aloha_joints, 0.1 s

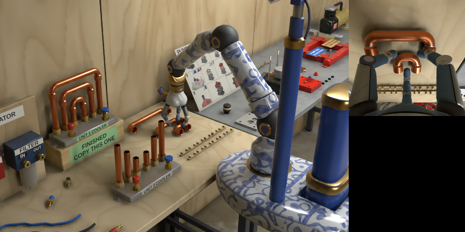R joints 1 35 -8 98 6 47 109, 543 -59 38, 1 -1 -100, -50 -87 0, 50, tips 0 -33 147, 29 17 147, -29 17 146. Torso joints 523. Base. Camera -665 1375 1053, 57 -67 -47, -76 -65 0
[0.011, 0.606, -0.143, 1.706, 0.101, 0.829, 1.895, 0.36, 0.000, -0.033, 0.147, 0.029, 0.017, 0.147, -0.029, 0.017, 0.146, 0.523, 0.000, 0.000, 0.000]

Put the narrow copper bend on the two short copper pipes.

[0.014, 0.639, -0.138, 1.715, 0.106, 0.787, 1.883, 0.30, 0.000, -0.028, 0.147, 0.025, 0.015, 0.147, -0.025, 0.015, 0.146, 0.523, 0.000, 0.000, 0.000]
